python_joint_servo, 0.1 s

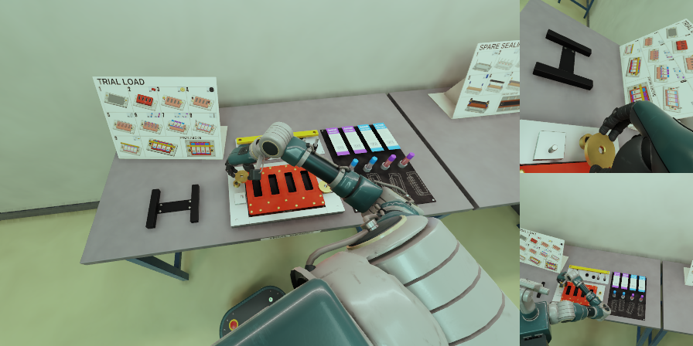R joints 10 44 -18 114 52 -68 -10, 474 -175 961, 0 0 -100, 77 64 0, 40, tips 15 19 124, 24 74 125, 6 74 125, -10 43 56, -22 42 51. Torso joints 831. Base. Head -30 56. Camera 115 -40 1540, 48 -28 -83, -50 -87 0
arm.servo_j([0.181, 0.764, -0.317, 1.994, 0.916, -1.189, -0.175])
arm.gripper.move(0.040)
arm.move_thumb(0.015, 0.019, 0.124)
arm.move_index(0.024, 0.074, 0.125)
arm.move_middle(0.006, 0.074, 0.125)
arm.move_ring(-0.010, 0.043, 0.056)
arm.move_little(-0.022, 0.042, 0.051)
torso.move(0.831)
base.move(0.000, 0.000, 0.000)
head.move(-0.521, 0.979)

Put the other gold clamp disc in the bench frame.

arm.servo_j([0.087, 0.764, -0.307, 2.129, 0.851, -1.206, -0.099])
arm.gripper.move(0.025)
arm.move_thumb(0.017, 0.041, 0.119)
arm.move_index(0.023, 0.062, 0.123)
arm.move_middle(0.006, 0.065, 0.122)
arm.move_little(-0.021, 0.042, 0.052)
head.move(-0.518, 0.977)
